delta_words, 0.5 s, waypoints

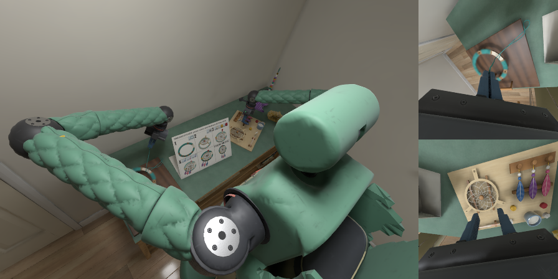R 432 960 1043, 0 100 -1, 48 1 88, 41. L -185 861 633, -34 90 -29, 94 32 -10, 2. Base. Camera 1130, 12 76 64, 99 -16 0

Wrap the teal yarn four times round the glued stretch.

R right 0 L right 30 up 52 away 47 tipnear 12 cw 16 tipleft 9 open 2 B500500500
